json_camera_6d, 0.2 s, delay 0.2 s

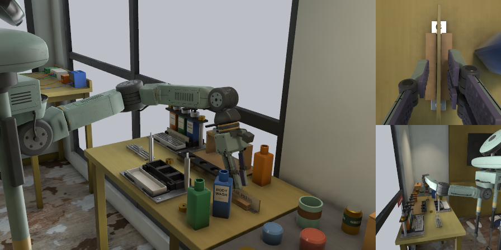R 151 164 1064, 20 98 1, -81 17 -57, 22. Camera 545, 2 -95 -32
{"arm": {"position": [0.151, 0.164, 1.064], "rotation": [0.559, -0.103, -0.823, -0.806, 0.166, -0.569], "gripper": 0.022}}

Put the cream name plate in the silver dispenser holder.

{"arm": {"position": [0.149, 0.179, 1.069], "rotation": [0.558, -0.102, -0.823, -0.807, 0.166, -0.567], "gripper": 0.022}}
